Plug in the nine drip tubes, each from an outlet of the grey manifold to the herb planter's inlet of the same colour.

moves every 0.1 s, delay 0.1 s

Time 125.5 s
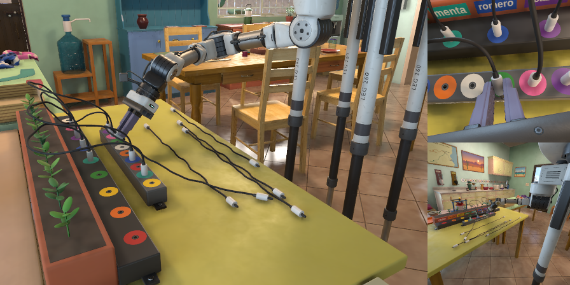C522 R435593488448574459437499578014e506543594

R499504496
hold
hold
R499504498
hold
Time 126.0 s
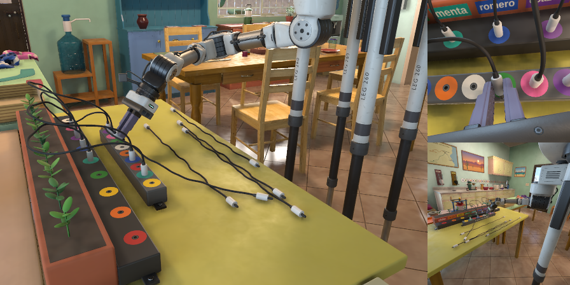C522 R435593488448575458437500578014e505543594

R498504497
R498504497
R497504497
hold
hold
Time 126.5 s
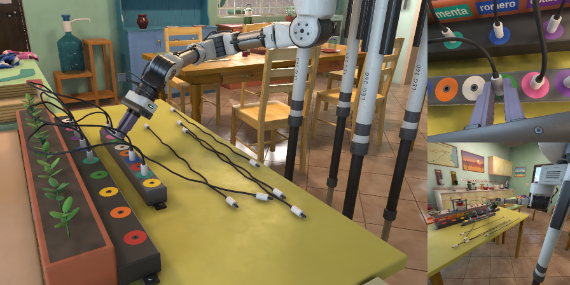C522 R434593487448575458437500578014e505543593

R498504498
R497504498
R496504499
hold
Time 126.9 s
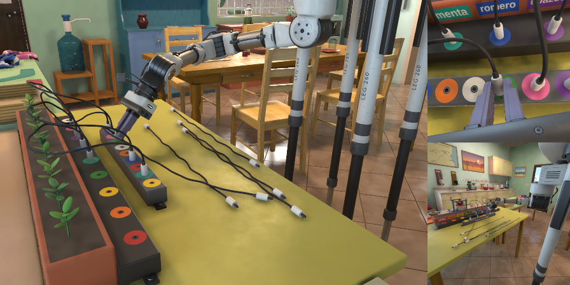C522 R434593487448575458437500578014e504543593

R497504499
R497504500
R496504501
hold
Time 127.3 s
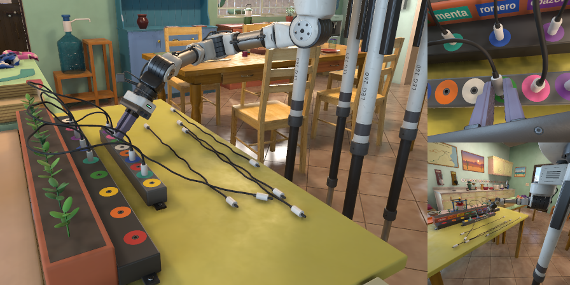C522 R433593487448575458437500578014e504543592

hold
R497504501
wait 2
R498508501501501499500
R498513501
R498518501
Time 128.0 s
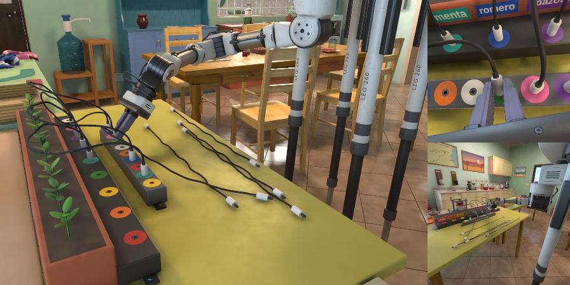C522 R433593487448575458437500578014e504543592

R498523501
R499527501502501498500
R499529501
R501523500
